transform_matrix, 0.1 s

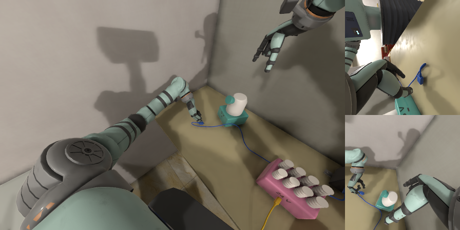R 576 39 1163, -19 7 -98, 88 45 -14, 58, tips 13 -9 104, 13 87 104, 6 37 62. L 530 188 858, 36 -53 -77, 82 57 -1, 17, tips 13 -19 104, 13 -60 105, 5 -37 62. Base. Head 35 42. Camera 138 49 1348, 50 43 -75, 57 -82 -8
right matrix: -0.425 0.884 -0.193 0.576 0.892 0.445 0.074 0.039 0.151 -0.141 -0.978 1.163; gripper: 0.058; thumb: 0.013 -0.009 0.104; index: 0.013 0.087 0.104; middle: 0.006 0.037 0.062
left matrix: -0.440 0.821 0.363 0.530 0.627 0.570 -0.530 0.188 -0.643 -0.005 -0.766 0.858; gripper: 0.017; thumb: 0.013 -0.019 0.104; index: 0.013 -0.060 0.105; middle: 0.005 -0.037 0.062
base: 0.000 0.000 0.000
head: 0.612 0.732

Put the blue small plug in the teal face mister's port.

right matrix: -0.425 0.884 -0.192 0.576 0.892 0.445 0.075 0.039 0.152 -0.140 -0.978 1.163; index: 0.013 0.087 0.105; middle: 0.006 0.037 0.061
left matrix: -0.451 0.821 0.349 0.530 0.652 0.570 -0.499 0.187 -0.609 0.002 -0.793 0.854; gripper: 0.013; thumb: 0.013 -0.022 0.104
head: 0.611 0.733
